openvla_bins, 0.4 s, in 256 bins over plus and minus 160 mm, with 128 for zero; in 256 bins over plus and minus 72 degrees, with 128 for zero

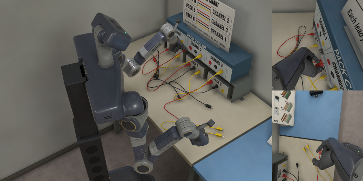R 328 194 1562, 32 -28 90, 39 91 14, 13, tips 16 27 124, 15 67 125, 7 43 74, -10 40 66, -22 39 59. L 302 -257 2041, 78 50 39, 40 8 -91, 3, tips 16 -34 124, 16 -57 125, 7 -45 63, -10 -43 56, -22 -42 51. Base. Camera 2266, -6 -72 -69

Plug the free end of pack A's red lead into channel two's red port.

128 128 128 128 128 128 35 128 128 128 128 128 128 128 128 128 128 128 128 128 128 128 136 123 134 126 124 130 1 128 128 128 128 128 128 128 128 128 128 128 128 128 128 128 128 128 128
